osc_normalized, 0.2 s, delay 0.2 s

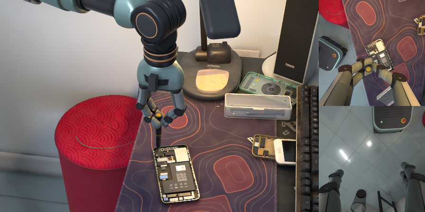R 433 -237 65, 0 0 -100, 0 100 0, 126, tips 0 -75 146, 12 74 147, -12 74 147. L 482 578 124, 0 0 -100, 84 54 0, 0, tips 0 6 145, 12 -6 146, -12 -5 146. Camera 1127 124 826, -63 44 -65, 58 81 -1

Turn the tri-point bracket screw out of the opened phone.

[0.000, 0.000, 0.000, 0.000, 0.000, 0.000, -1.00, 0.000, 0.000, 0.000, 0.000, 0.000, 0.000, 0.000, 0.000, 0.000, 0.004, 0.002, -0.009, 0.000, 0.000, 0.000, 1.00, 0.000, 0.000, 0.000, 0.000, 0.000, 0.000, 0.000, 0.000, 0.000]
